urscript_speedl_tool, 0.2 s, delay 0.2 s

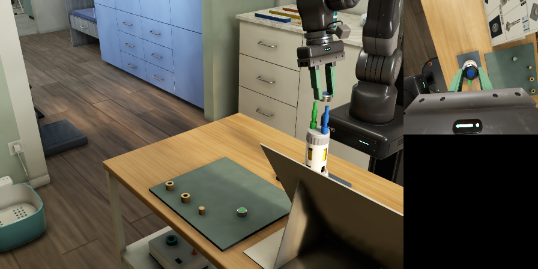R 294 400 1006, 13 96 -24, -87 0 -48, 33. Base. Camera 680, -1 45 89, 100 3 0

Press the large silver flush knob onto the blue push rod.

speedl(in_tool([-0.002, -0.004, 0.004, 0.00, 0.00, 0.00]), a=5)
rq_move(201)
set_base([0.000, 0.000, 0.00])
